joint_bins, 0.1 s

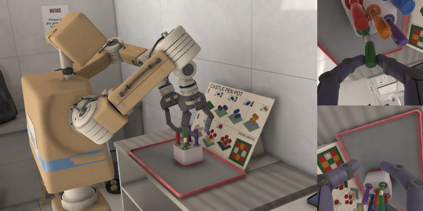R joints 135 23 -113 110 -71 23 14, 412 -190 1007, 22 0 -98, -92 32 -21, 29, tips 0 -23 146, 0 23 146. L joints 118 8 -107 90 -48 18 -10, 434 -25 965, 13 -44 -89, 96 -16 22, 11, tips 0 15 146, 0 -13 146. Torso joints 433. Base. Camera -198 -1173 1439, 41 87 -27, 89 -44 -7

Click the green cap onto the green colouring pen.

128 128 128 128 128 128 128 59 128 128 128 128 128 128 127 125 127 118 126 138 125 0 128 128 128 128 128 128 128 128 128 128
